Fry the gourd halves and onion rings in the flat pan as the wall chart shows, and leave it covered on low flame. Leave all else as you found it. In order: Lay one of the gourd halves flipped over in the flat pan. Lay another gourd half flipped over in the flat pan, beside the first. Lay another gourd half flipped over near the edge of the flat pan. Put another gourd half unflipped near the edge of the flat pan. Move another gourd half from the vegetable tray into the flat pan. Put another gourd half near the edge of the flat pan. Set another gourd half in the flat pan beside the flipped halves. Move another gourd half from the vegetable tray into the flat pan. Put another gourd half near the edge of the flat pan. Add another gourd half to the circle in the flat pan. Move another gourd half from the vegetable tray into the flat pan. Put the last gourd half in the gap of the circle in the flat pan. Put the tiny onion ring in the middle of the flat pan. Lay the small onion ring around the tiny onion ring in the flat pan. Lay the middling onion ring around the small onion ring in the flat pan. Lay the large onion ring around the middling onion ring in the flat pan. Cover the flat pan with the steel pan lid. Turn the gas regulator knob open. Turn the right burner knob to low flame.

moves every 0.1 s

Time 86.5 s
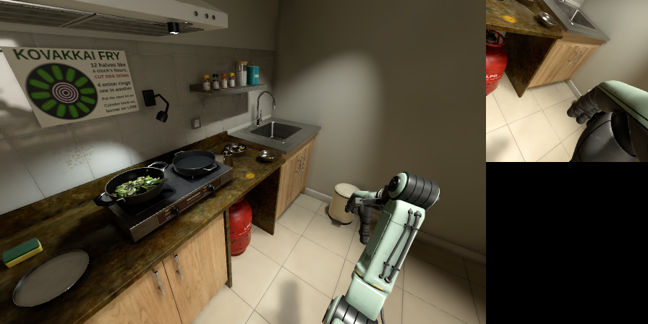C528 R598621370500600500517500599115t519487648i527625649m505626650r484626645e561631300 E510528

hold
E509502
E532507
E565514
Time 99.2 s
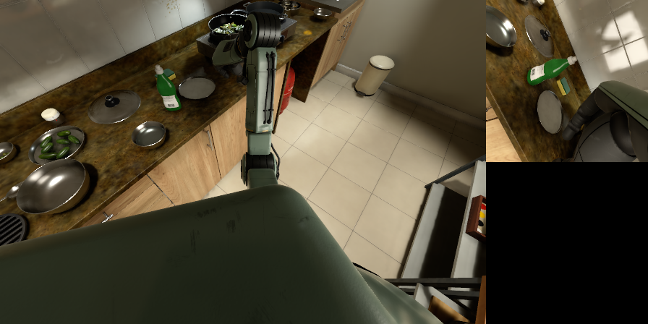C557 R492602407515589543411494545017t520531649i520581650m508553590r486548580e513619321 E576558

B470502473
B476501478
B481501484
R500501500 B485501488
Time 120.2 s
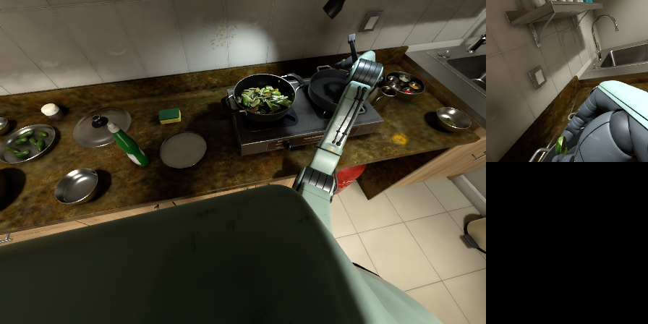C558 R600605430476557579594493534009t519536649i521575651m508552582r486549573e552623308 E576558

R498518547504510504500
R498519540502509504500
R498529526498506503500
R499536513495504501500
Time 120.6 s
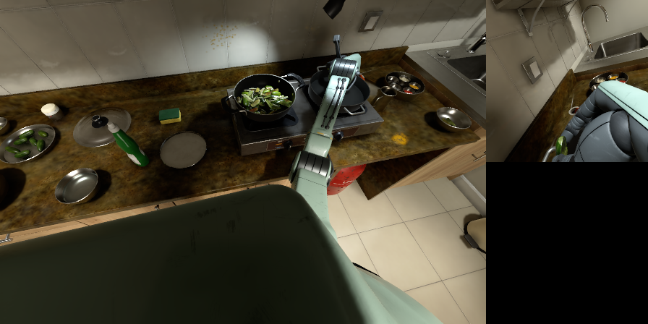C558 R599617448482556581597499522009t519536649i521575651m508552582r486549573e548615316 E576558

R501532504495502500500
R501523500497501500500
R500517499
R500512499
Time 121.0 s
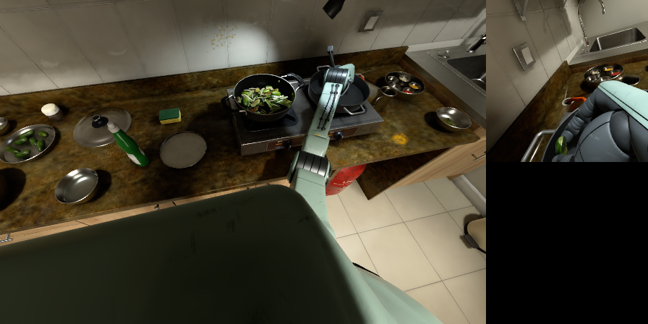C558 R599627448483559579598500521009t519536649i521575651m508552582r486549573e547615317 E576558

R501507496
R501507493
R501508492
R502508493
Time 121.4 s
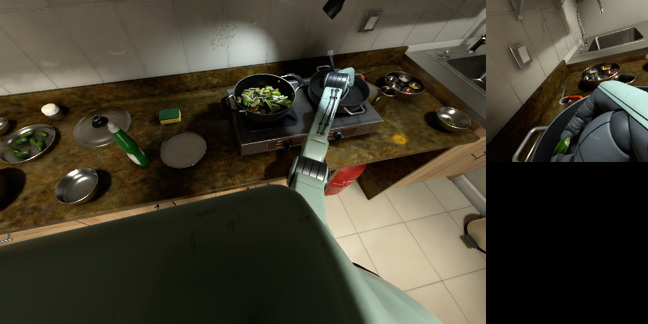C557 R600629445483559579598500521008t520536649i521575651m508552582r486549573e547618315 E576558

R501508494
R501505495
R501502497
hold
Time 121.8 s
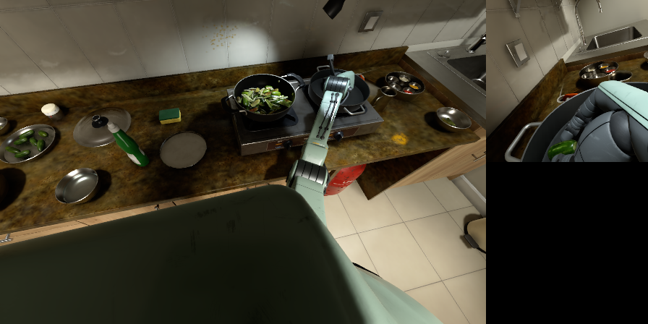C557 R600631444483559579598500521008t520536649i521575651m508552582r486549573e547621313 E576558

hold
Rt499503499i500497499
Rt500501500i500499500
Rt500499500i500501500
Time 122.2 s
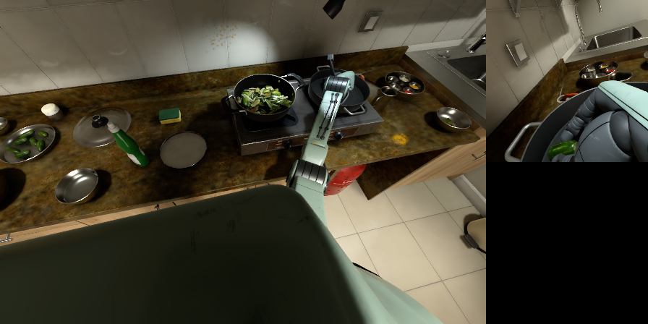C558 R600631444483559579598500521009t519536649i521575651m508552582r486549573e547621313 E576558

hold
Rt500499500i500501500
Rt501499500i500501500
Rt500496500i499504500
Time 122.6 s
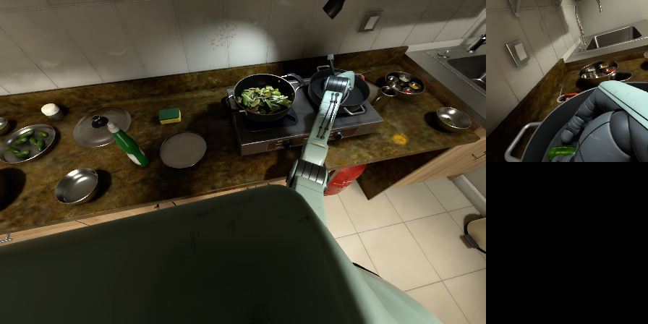C558 R600631444483559579598500521011t520534649i521577651m508552582r486549573e547621313 E576558

Rt500495500i499506500m500500503r500499503
Rt500497500m500499504r500499505
Ri499502500m500499504r500499505
Rm500499504r500500504
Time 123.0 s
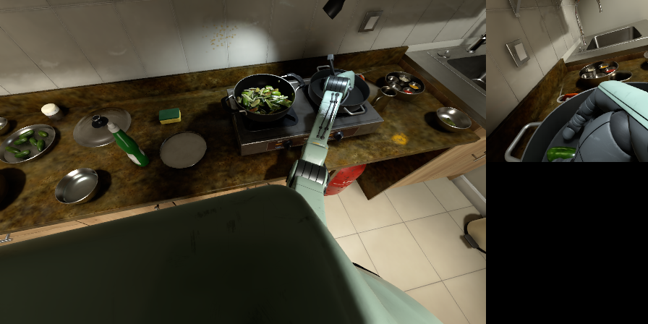C558 R600631444483559579598500521017t519531649i520582651m508551586r486548578e547621313 E576558

Rm500500503
R500498500i500499499
R500491500m500501502
R500481500
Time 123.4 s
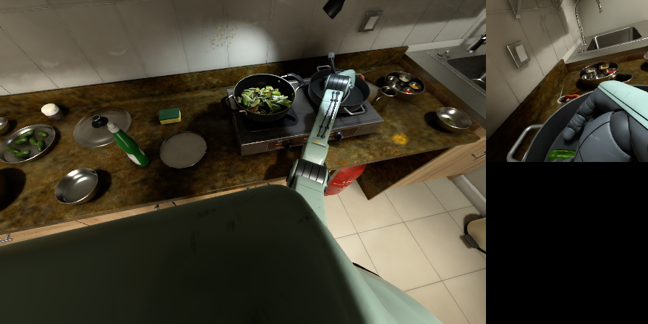C558 R600628444483559579598500521017t519531649i520581650m508552589r486548579e547620313 E576558

R500472499
R500465497499498499500
R501459490498494497500
R502458481496489494500
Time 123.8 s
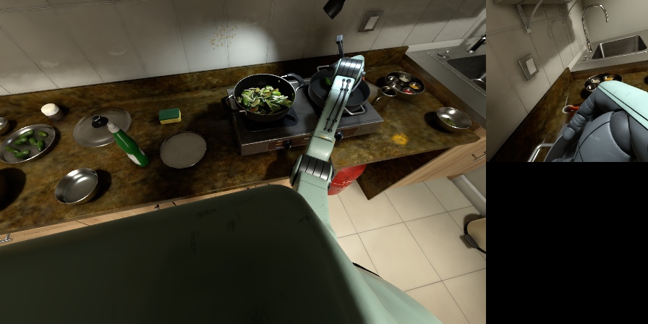C558 R600612441481561577596497527017t519531649i520581650m508552589r486548579e549617314 E576558

R502463472494483490500
R502470466493479488500
R502474463493478487500
R501474463493478487500
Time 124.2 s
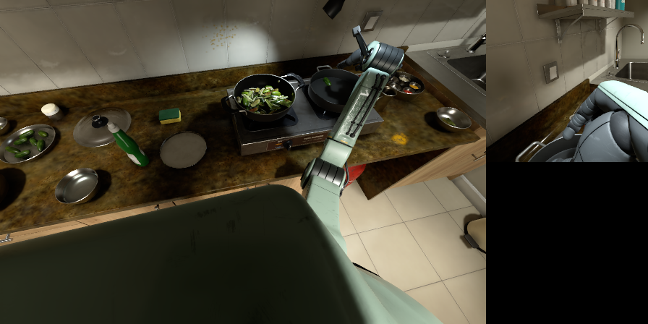C558 R600600425473573563582484554017t519531649i520581650m508552589r486548579e557617311 E576558

R501475463493477487500
R500476464493477487500
R501477466494479488500
R501481472495483491500
